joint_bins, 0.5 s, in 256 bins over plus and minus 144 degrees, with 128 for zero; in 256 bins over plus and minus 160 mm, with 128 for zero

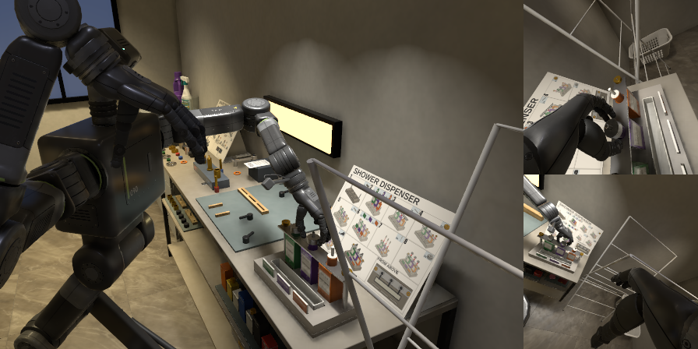R joints 110 67 -41 102 -75 115 -162, 322 -344 548, 0 0 -100, 89 45 0, 96, tips 15 -12 123, 21 106 124, 4 106 125, -13 107 122, -28 104 102. L joints 95 39 -104 105 60 -52 54, 517 93 172, 0 0 -100, -90 43 0, 41, tips 15 -19 124, 24 -75 125, 6 -75 125, -10 -40 66, -21 -39 59. Torso joints 301. Base. Camera 596 -845 736, -21 90 -37, 98 22 -2

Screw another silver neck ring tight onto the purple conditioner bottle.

128 128 128 128 128 128 128 255 128 128 128 128 128 128 128 128 128 128 128 128 128 128 128 125 114 131 122 125 93 174 109 128 128 128 128 128 128 128 128 128 128 128 128 128 128 128 129 128 128 128
